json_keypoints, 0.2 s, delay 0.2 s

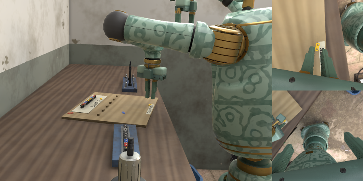R 395 -119 1171, 0 0 -100, 0 -100 0, 110. L 421 82 899, 0 0 -100, -99 -14 0, 15. Camera -229 1091 1205, 57 -79 -23, -81 -59 5
{"right": {"points": [394.7, -118.7, 1291.4, 394.6, -53.8, 1171.4, 394.6, -183.8, 1171.5]}, "left": {"points": [420.6, 81.4, 1019.4, 403.5, 79.1, 899.4, 437.8, 84.0, 899.4]}}

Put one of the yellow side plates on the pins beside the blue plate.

{"right": {"points": [394.6, -118.2, 1291.4, 394.5, -53.2, 1171.4, 394.4, -183.2, 1171.4]}, "left": {"points": [420.8, 80.2, 1010.9, 404.4, 78.0, 890.8, 438.7, 82.6, 891.0]}}
